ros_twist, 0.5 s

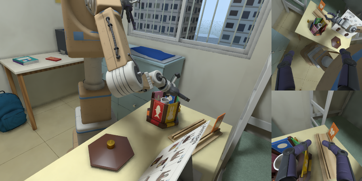R 431 -320 206, 85 0 -53, 4 -100 6, 30, tips 0 -23 145, 0 23 146. L 263 101 521, 14 -47 -87, -55 -77 33, 126, tips 0 75 146, 0 -74 147. Base. Camera -94 -895 597, 35 82 -45, 93 -35 7

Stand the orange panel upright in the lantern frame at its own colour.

right_twist: {linear: {x: 0.103, y: -0.210, z: -0.032}, angular: {x: 0.01, y: 0.00, z: 0.11}}
right_gripper: {position: 0.030}
right_thumb: {thumb_x: 0.000, thumb_y: 0.000, thumb_z: 0.000}
right_index: {index_x: 0.000, index_y: 0.000, index_z: 0.000}
left_twist: {linear: {x: 0.000, y: -0.002, z: 0.000}, angular: {x: 0.00, y: 0.00, z: 0.00}}
left_gripper: {position: 0.126}
left_thumb: {thumb_x: 0.000, thumb_y: 0.000, thumb_z: 0.000}
left_index: {index_x: 0.000, index_y: 0.000, index_z: 0.000}
cmd_vel: {linear: {x: 0.000, y: 0.000}, angular: {z: 0.000}}
